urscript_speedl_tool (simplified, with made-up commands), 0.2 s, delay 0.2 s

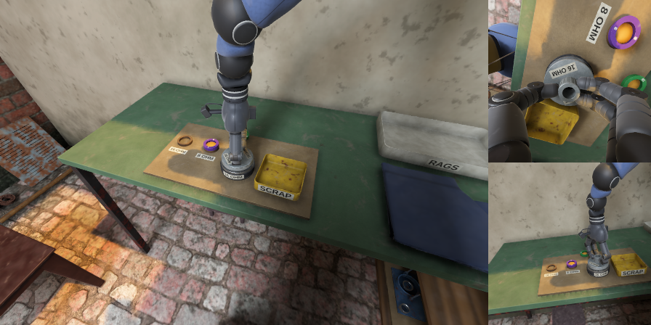R -21 416 456, 0 100 0, 2 0 100, 25, tips 0 -27 158, 15 21 160, -15 21 160. Camera 492, 0 71 71, 100 0 0

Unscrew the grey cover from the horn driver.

speedl(in_tool([0.000, -0.001, 0.005, -0.01, 0.01, 0.25]), a=5)
rq_move(209)
set_thumb([0.000, -0.026, 0.006])
set_index([0.000, 0.025, 0.005])
set_middle([0.000, 0.023, 0.005])
